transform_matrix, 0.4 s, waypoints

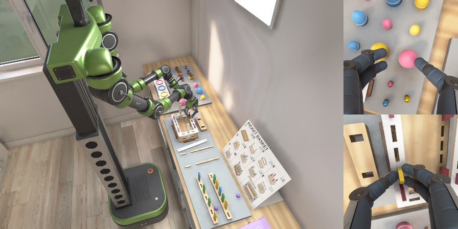R 531 112 872, -14 -13 -98, -99 4 14, 5, tips 0 -12 145, 12 10 147, -12 10 147. L 530 367 904, 45 18 -88, 16 -98 -12, 43, tips 0 31 145, 12 -30 146, -12 -29 146. Base. Camera 178 -983 2070, 13 69 -71, 96 -26 -7
right matrix: -0.018 -0.989 -0.144 0.531 -0.990 0.037 -0.133 0.112 0.137 0.141 -0.980 0.872; gripper: 0.005; thumb: 0.000 -0.012 0.145; index: 0.012 0.010 0.147; middle: -0.012 0.010 0.147
left matrix: 0.880 0.157 0.448 0.530 0.082 -0.980 0.182 0.367 0.468 -0.124 -0.875 0.904; gripper: 0.043; thumb: 0.000 0.031 0.145; index: 0.012 -0.030 0.146; middle: -0.012 -0.029 0.146
base: 0.000 0.000 0.000

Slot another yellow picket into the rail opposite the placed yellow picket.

right matrix: -0.042 -0.998 -0.044 0.537 -0.996 0.045 -0.082 0.101 0.084 0.041 -0.996 0.929; gripper: 0.022; thumb: 0.000 -0.020 0.145; index: 0.012 0.019 0.147; middle: -0.012 0.018 0.147
left matrix: 0.880 0.157 0.448 0.530 0.081 -0.980 0.183 0.367 0.468 -0.125 -0.875 0.904; gripper: 0.044
